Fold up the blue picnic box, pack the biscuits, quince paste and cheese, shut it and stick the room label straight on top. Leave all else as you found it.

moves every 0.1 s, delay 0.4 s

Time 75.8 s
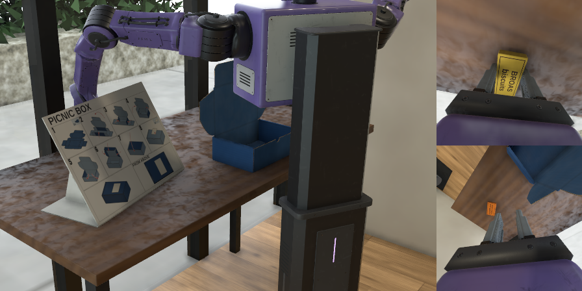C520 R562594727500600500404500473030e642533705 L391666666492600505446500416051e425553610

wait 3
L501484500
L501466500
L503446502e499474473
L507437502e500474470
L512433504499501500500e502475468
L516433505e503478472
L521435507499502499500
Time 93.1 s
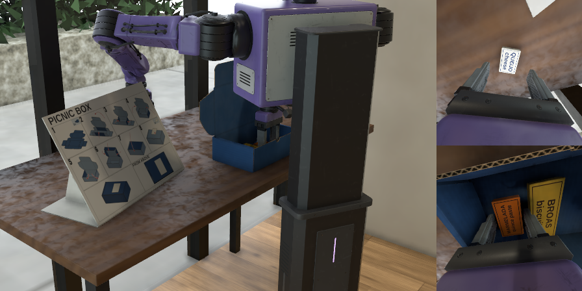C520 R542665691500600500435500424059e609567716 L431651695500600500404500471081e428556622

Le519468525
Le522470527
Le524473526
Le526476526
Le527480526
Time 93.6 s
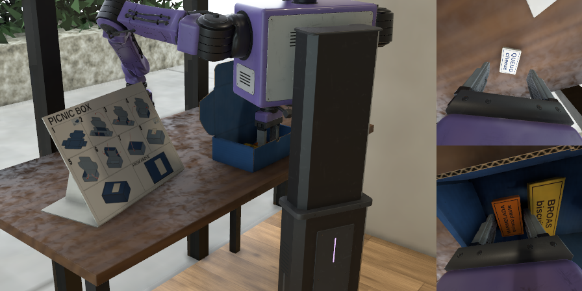C520 R542665691500600500435500424059e609567716 L432651695500600500404500471081e432546628

Le528483525
Le527487523
Le521491517
hold
hold
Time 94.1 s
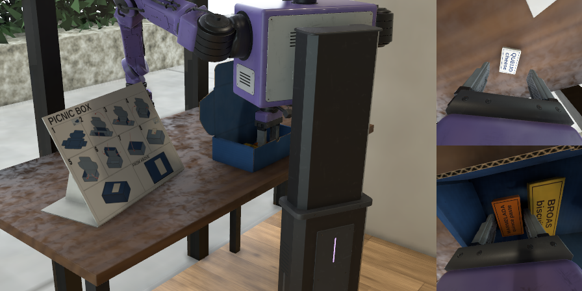C520 R542665691500600500435500424059e609567716 L431651695500600500404500471081e442534639

L499500500
hold
hold
L501517500500500500493
L501532499
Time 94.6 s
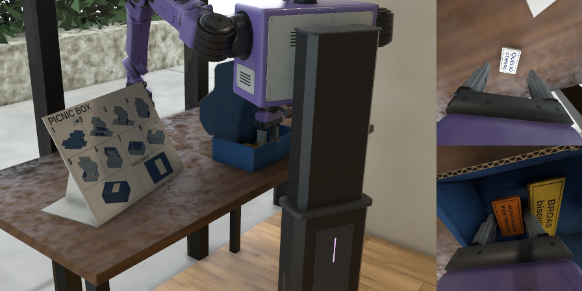C520 R542665691500600500435500424059e609567716 L431651695500600500404500471081e450531646

L501541499
L499535500
L500524500
L500513500
L501505500
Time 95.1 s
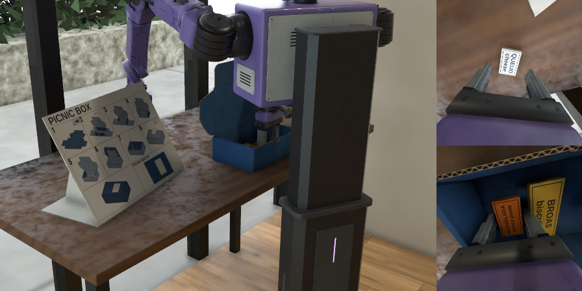C520 R542665690499600500435500424059e609567716 L431656695500600500404500471074e450534647

L500501500500499500500
hold
L499500500500500500460
L500500500500500500460
L500500500500500500460
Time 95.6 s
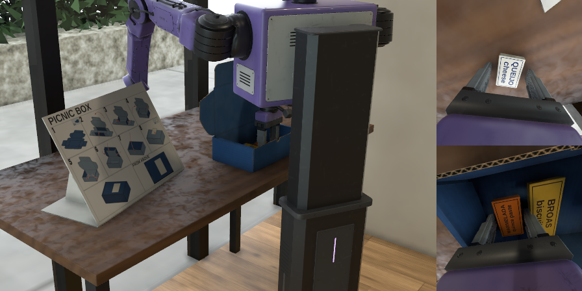C520 R542665691500600500435500424059e609567716 L431666695500600500404500471074e449543650

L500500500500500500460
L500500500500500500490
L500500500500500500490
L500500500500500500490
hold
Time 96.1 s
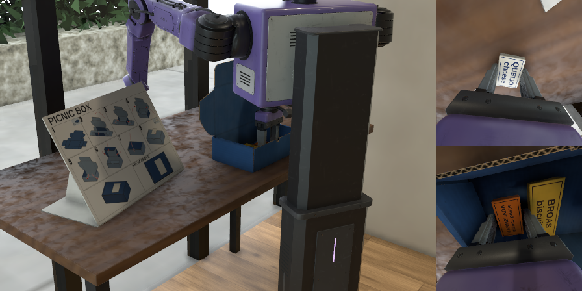C520 R542665691500600500435500424059e609567716 L431666695500600500404500470047e449543650

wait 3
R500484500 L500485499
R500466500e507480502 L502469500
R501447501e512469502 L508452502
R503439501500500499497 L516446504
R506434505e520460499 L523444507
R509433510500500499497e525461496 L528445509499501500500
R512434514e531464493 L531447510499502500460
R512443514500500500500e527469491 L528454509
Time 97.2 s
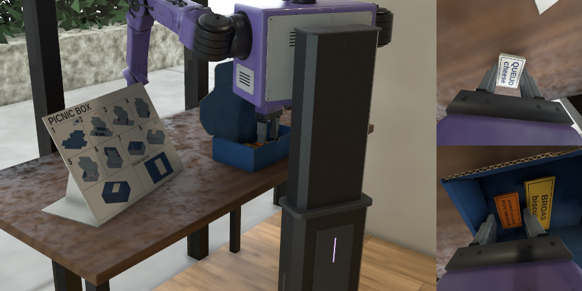C520 R542656691499600500435499424059e611561717 L432658696500600500404500470048e450536648

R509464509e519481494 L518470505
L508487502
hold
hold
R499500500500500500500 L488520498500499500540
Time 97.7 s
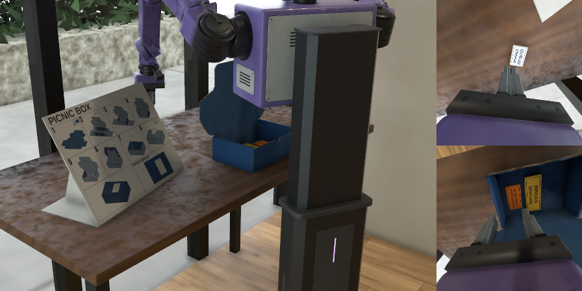C520 R546628695499600500435500424054e622545715 L443634699499600500404500472000e458518644

L479539494500498500540
L470555491500497500540
L469556492501497500540
L477540494
L488520497501499500500
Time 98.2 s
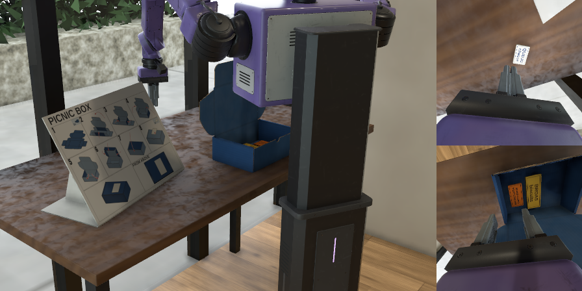C520 R546624696500600500435500424054e624543714 L444632700500600500404500472018e459516644

L497504499
hold
hold
L500518500500501500494
L500534500
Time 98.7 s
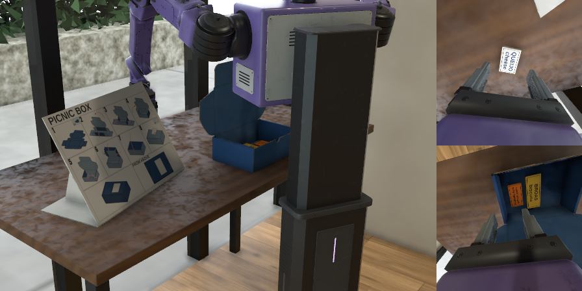C520 R546624696499600500435500424054e625543714 L434652697500600500405500469080e452531648

L501542499
L500535500
L501523500
L501513500
hold
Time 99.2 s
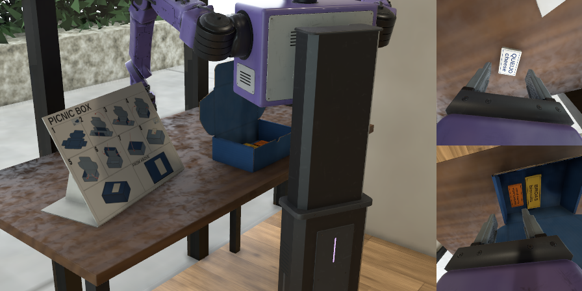C520 R547624695499600500435500424054e625543714 L434656697500600500405500469074e451535649

hold
hold
L499500500500500500460
L500500500500500500460
L500500500500500500460
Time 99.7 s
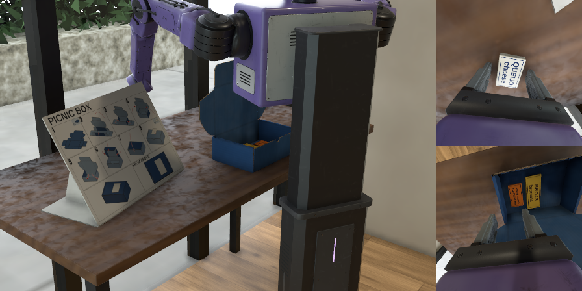C520 R547624696499600500435500424054e625543714 L434667697500600500405500469074e451543652

L500500500500500500460
L500500500500500500490
L500500500500500500490
L500500500500500500490
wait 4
R503487504 L500484499
R507473509 L501467498
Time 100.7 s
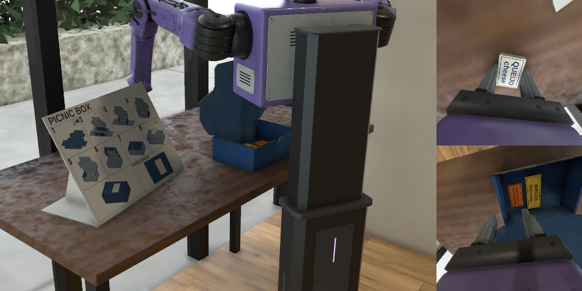C520 R547624696499600500435500424054e625543714 L434667697500600500405500469047e451543652

R511457514e523482490 L505448494500499500500
R514450515500500500497e524482488 L511441488
R514446516e523480486 L516438482499497500500
R513448516500500499500e519480486 L518442481499495500500e511447474
R509464512 L513460485e500467474
R504482506 L507480492e485489476
L502495498e474507478
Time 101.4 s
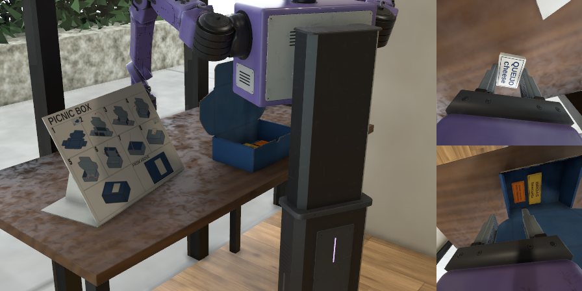C520 R549612699499600500435499424053e631538711 L435652695500600501405500469047e452530648

R498499501 Le470514478
Le469517477
Le469520476
Le470524476
Le472528476
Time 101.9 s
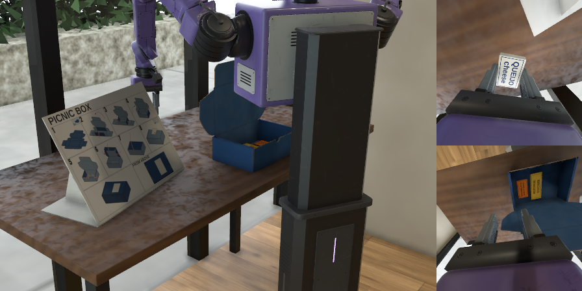C520 R553598704499600500435500424051e637533708 L441637690500600500406500465047e451517637

Le474530476
Le476533477
L500500500e478535478
Le481536479
Le485535482
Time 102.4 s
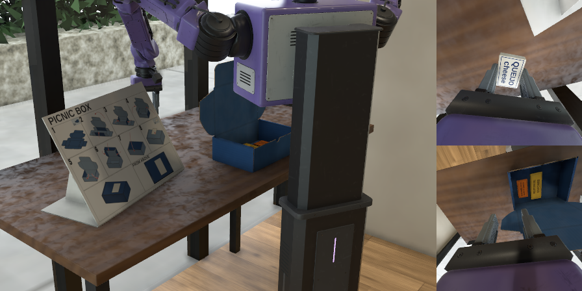C520 R553598704500600500435500424051e636532708 L440637690500600500406500465047e438526627

R503490503 L505490496501498500500e490521482
R507472509 L514471488500496500500e494501478
R510460513 L523454482500495500500e496487472
R511461512 L531445477500494500500
R509472507 L535445476500494500500
